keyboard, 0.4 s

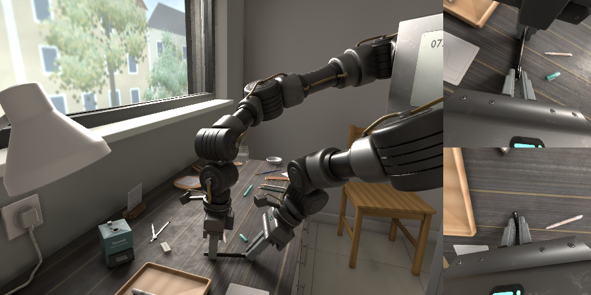R -25 444 615, -9 100 1, 8 0 100, 9. L 73 442 608, -61 79 5, 8 1 100, 12. Camera 461, 0 26 97, 100 1 0

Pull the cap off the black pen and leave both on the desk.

R> a3 r5 x9 L> d12 r5 s2 x12
